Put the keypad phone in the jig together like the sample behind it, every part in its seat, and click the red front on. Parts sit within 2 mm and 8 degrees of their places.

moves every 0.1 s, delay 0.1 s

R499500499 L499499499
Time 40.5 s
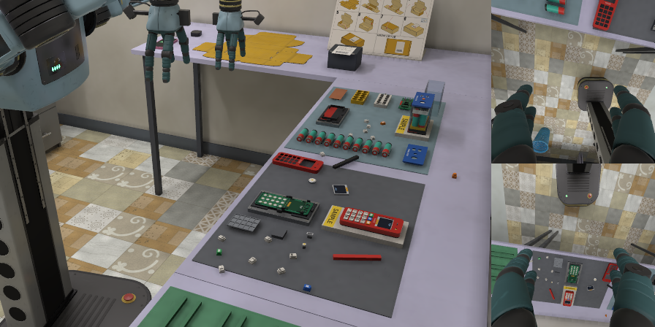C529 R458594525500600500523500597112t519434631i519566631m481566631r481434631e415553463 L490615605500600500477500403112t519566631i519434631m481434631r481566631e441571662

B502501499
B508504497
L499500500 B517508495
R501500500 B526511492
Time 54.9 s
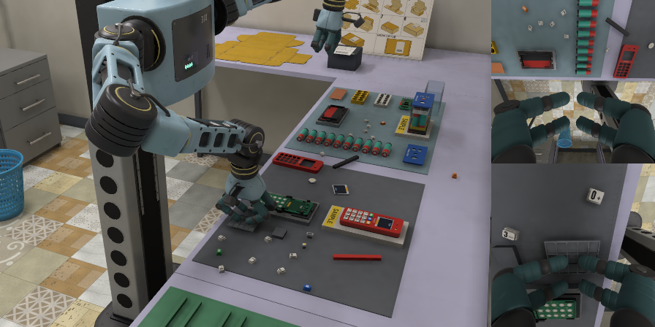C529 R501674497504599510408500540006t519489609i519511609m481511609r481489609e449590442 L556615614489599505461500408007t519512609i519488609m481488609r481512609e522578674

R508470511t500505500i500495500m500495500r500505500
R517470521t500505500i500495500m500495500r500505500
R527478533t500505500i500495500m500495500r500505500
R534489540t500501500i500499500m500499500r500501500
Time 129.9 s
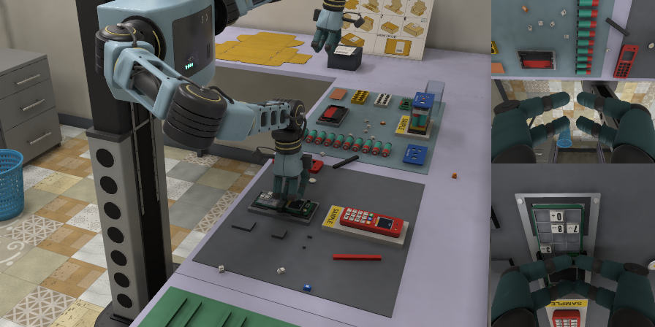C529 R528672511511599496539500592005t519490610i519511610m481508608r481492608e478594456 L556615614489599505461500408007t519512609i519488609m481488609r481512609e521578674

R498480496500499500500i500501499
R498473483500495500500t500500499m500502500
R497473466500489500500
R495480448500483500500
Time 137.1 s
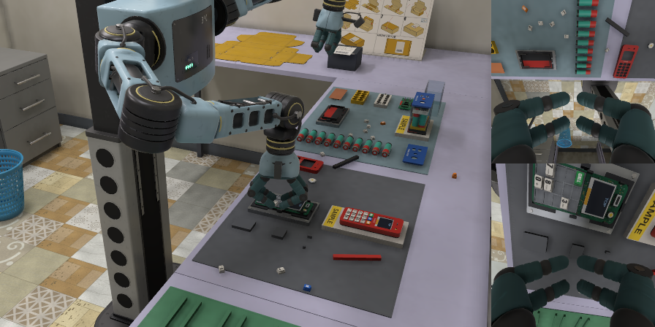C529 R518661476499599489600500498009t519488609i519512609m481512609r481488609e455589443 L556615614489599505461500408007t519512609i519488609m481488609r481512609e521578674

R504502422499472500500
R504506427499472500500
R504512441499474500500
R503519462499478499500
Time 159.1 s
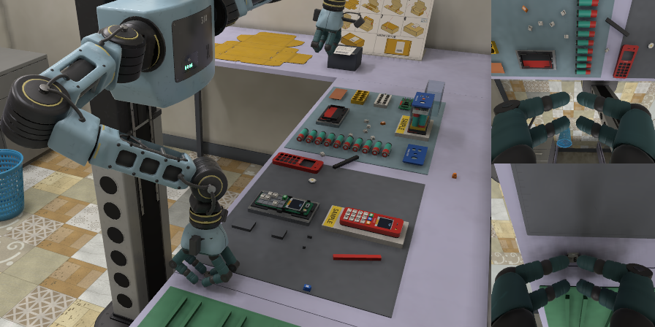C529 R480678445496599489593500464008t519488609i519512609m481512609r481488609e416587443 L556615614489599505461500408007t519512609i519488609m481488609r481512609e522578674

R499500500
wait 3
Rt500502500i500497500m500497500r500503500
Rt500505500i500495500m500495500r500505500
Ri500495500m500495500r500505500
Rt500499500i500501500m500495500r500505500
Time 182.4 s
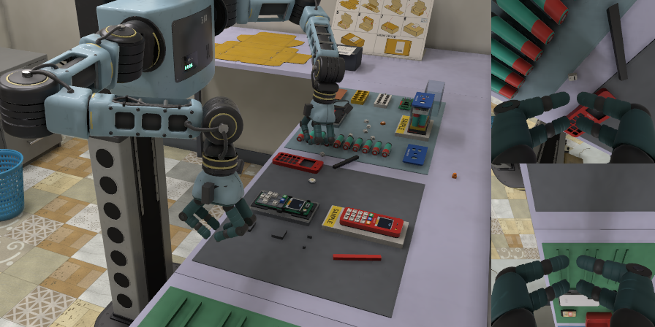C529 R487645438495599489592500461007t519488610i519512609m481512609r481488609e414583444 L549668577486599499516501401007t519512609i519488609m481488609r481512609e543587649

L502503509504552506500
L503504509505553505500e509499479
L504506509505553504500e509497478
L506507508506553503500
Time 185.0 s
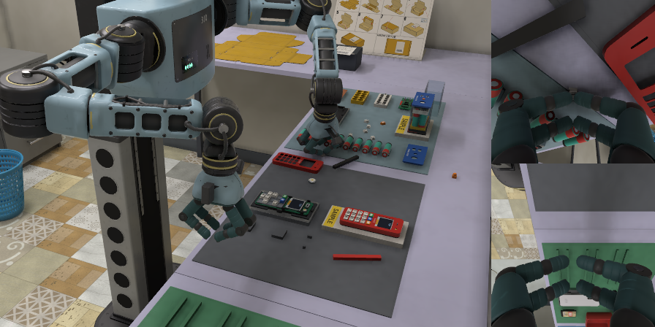C529 R487646438495599489592500461007t519488610i519512609m481512609r481488609e414583444 L554676584501595531406511468001t519508610i519491609m481493609r481507609e548588634

Lt500499498i500503498r500499498
Lt500498499i500504498m500502498r500498498
hold
Li500503499
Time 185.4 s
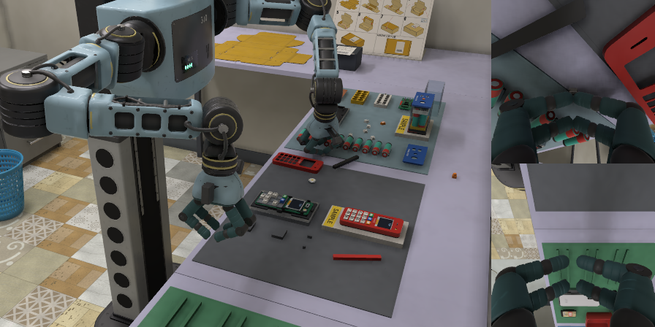C529 R487646438495599489592500461007t519488610i519512609m481512609r481488609e414583444 L554676584501595531406511468000t519508609i519492609m481493608r481507608e548588634

hold
hold
hold
L500499501
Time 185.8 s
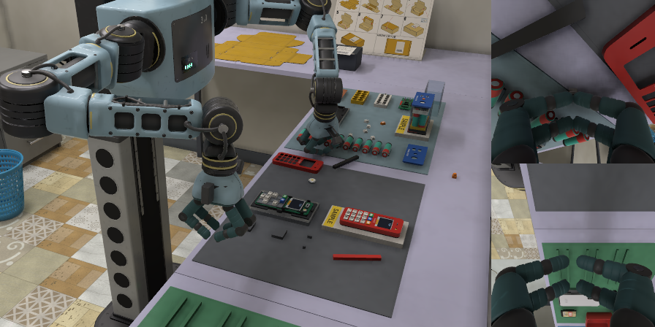C529 R487646438495599489592500461007t519488610i519512609m481512609r481488609e414583444 L554676583501595530406511468000t519507609i519492609m481493608r481507609e548588635

hold
L499496501
L499488501
L498478500500498500500
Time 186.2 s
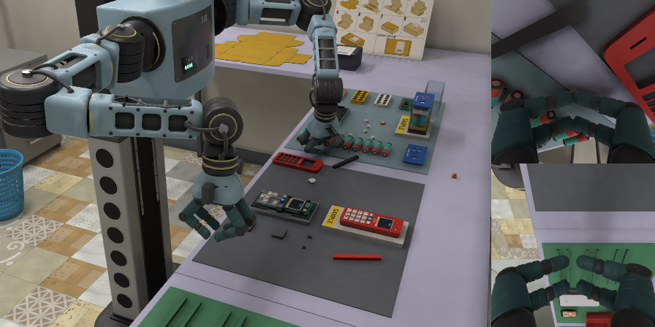C529 R488646438495599489592500461007t519488610i519512609m481512609r481488609e414583444 L554675584501595531406511468000t519507610i519492609m481493608r481507609e548588635

L495466495499490500500
L489459486498479501500e501485499
L479464468497464500500e504489486
L470475451496453500500e507495472
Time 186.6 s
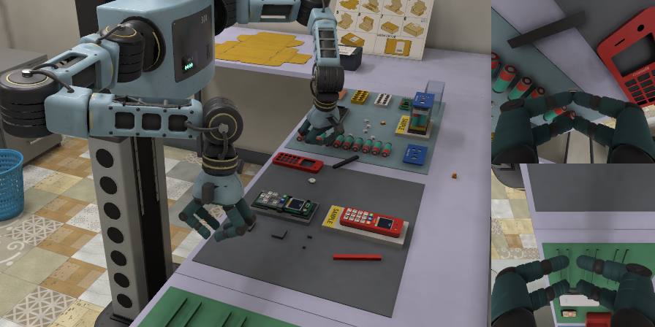C529 R487645438495599489592500461007t519488610i519512609m481512609r481488609e414583444 L551663579495596528414510450000t519507610i519492609m481493608r481507609e548583635

L464487438496446500500
L462495433495443499500
L462499431495442499500
L462501430495442498500
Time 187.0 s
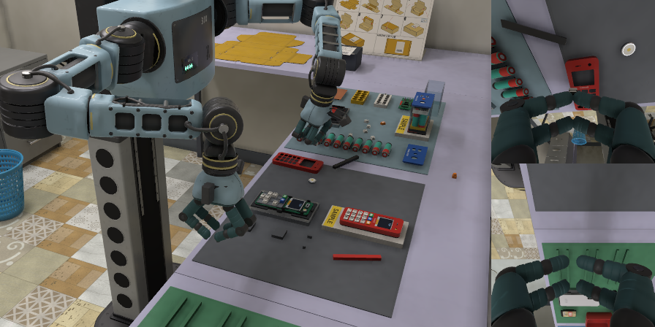C529 R488646437495599489592501461007t519488610i519512609m481512609r481488609e414584444 L540660560483597518454508412000t519507610i519492609m481493608r481507609e551585622

L464501429496442497500
L466501428496442496500
L467501428497442496500
L469502430497442496500
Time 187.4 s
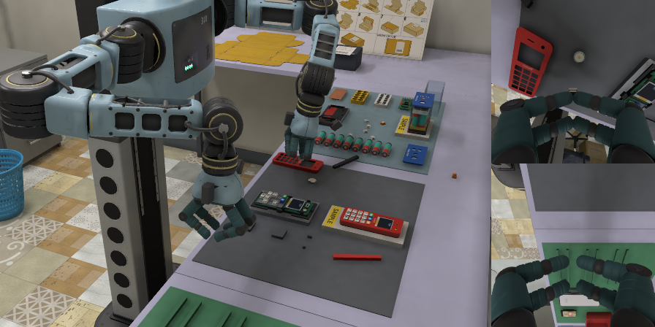C529 R487646438495599489592500461007t519488610i519512609m481512609r481488609e414584444 L527660533481598500528505404000t519507610i519492609m481493608r481507609e550588606

L472508435498443495500e485501447
L478515444499444495500
L486522461499451496500
L494525478499460497500
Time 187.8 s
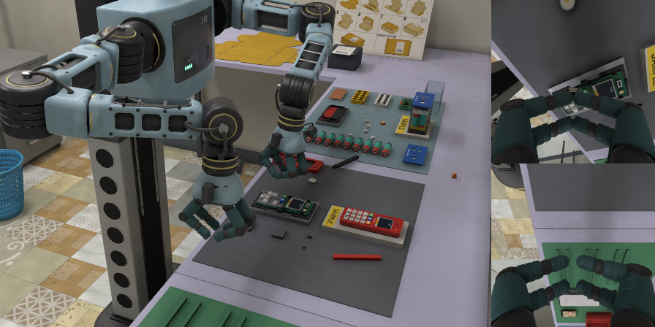C529 R487646437495599489592500461007t519488610i519512609m481512609r481488609e414583444 L519664513490599491580502440000t519507610i519492610m481493608r481507609e544589589

L499519492499475498500
hold
R500499501
hold
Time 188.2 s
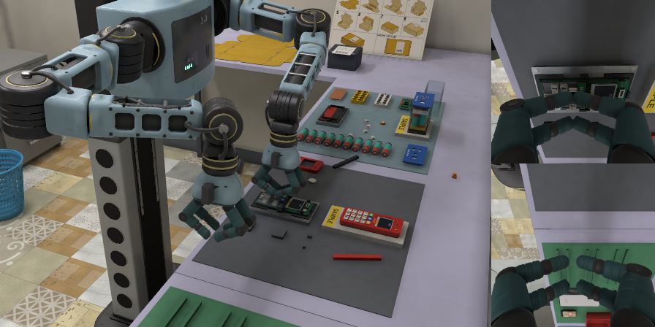C529 R488646438495599489592500461007t519488610i519512609m481512609r481488609e414583444 L519669510494599488591501459000t519507610i519492610m481493608r481507609e543591587

hold
hold
L500502502
L500505502
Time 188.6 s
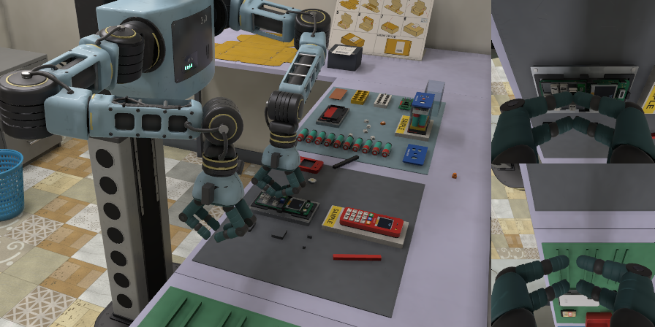C529 R488646437495599489592500461007t519488610i519512609m481512609r481488609e414583444 L519669510494599488591500459000t519507610i519492610m481493608r481507609e543591587

L499507502
L499506502
L499505501
L500504501
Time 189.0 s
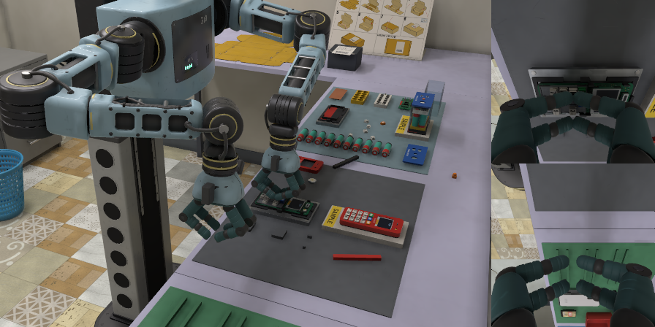C529 R488646437495599489592500461007t519488610i519512609m481512609r481488609e414583444 L519672510494599488591500459000t519507610i519492610m481493608r481507609e543592587

hold
hold
hold
L499499502
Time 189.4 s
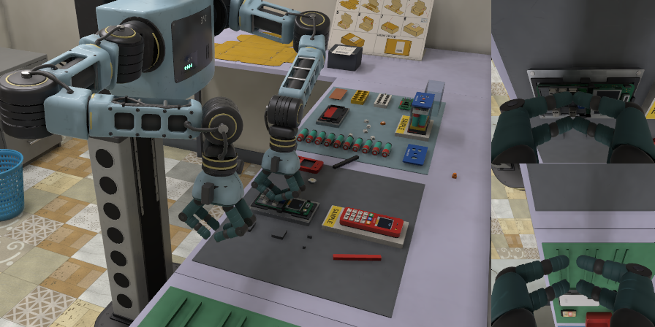C529 R488646437495599489592500461007t519488610i519512609m481512609r481488609e414583444 L519672510494599488591500459000t519507609i519492609m481493608r481507609e543592586

L499498502
L499498502499500500500
L499499501
L499501501
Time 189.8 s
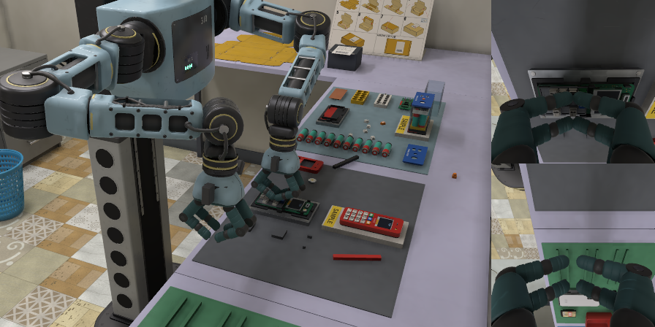C529 R488646437495599489592500461007t519488610i519512609m481512609r481488609e414583444 L519672510494599488591500459000t519507610i519492610m481493608r481507609e543592587

L499502501
hold
hold
hold
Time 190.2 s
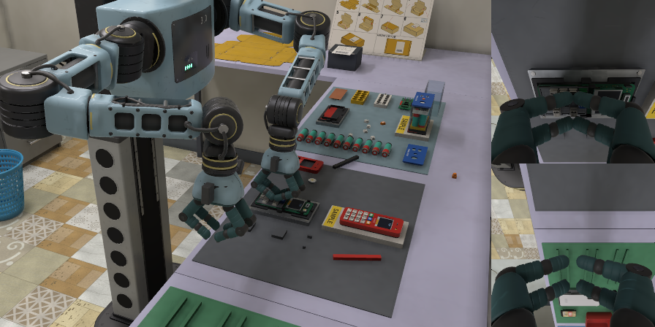C529 R488646437495599489592500461007t519488610i519512609m481512609r481488609e414583444 L519672510494599488591500459000t519507609i519492609m481493608r481507609e543592587

hold
Lt500499500i500502499m500501500r500499500
L500500501t500500501i500500501m500501500r500501500
L500499501t500502500i500498500m500498500r500502500
L500497501t500505500i500495500m500496500r500504500
L499489501
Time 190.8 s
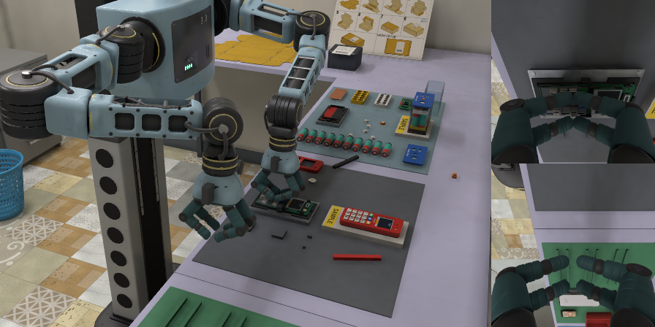C529 R488646437495599489592500461007t519488610i519512609m481512609r481488609e414583444 L519672510494599488591500459002t519509609i519491609m481492609r481508609e543592587

L500479503i500497500m500497500r500503500
L505466510499500500500m500498500r500502500
L512459521498500501500
L524464539496500502500m500499500r500501500
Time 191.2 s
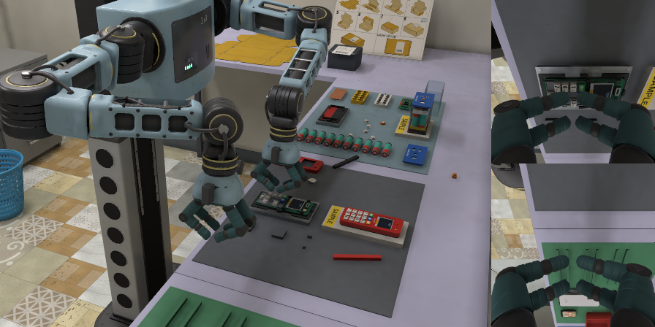C529 R488646437495599489592500461007t519488610i519512609m481512609r481488609e414583444 L521663513494599487591500459008t519512610i519488609m481489609r481511609e545587591

L533477555495500502500
L540489566495500503500
L542496569495500503500
L543498570495499503500
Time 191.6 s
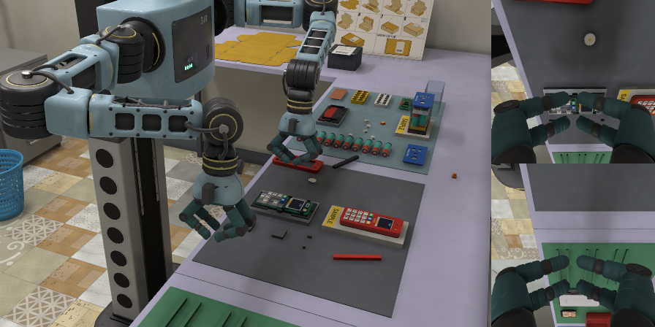C529 R488646438495599489592500461007t519488610i519512609m481512609r481488609e414583444 L535656535491597479591500459008t519512610i519488609m481488609r481512609e551584616

L543499570495499503500e490499582
L543500570495499503500e482500579
L543500570495500502500e476499573
L543500571495500502500
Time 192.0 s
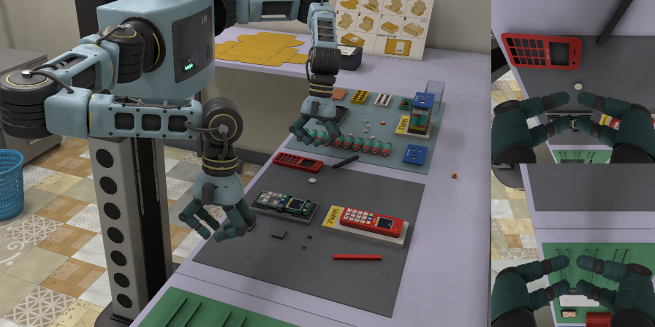C529 R488646437495599489592500461007t519488610i519512609m481512609r481488609e414583444 L549656557488595473592500460008t519512610i519488609m481488609r481512609e546584643

L543499571495500502500
L543499571495499503500
L543499570495499502500
L543500570494499502500
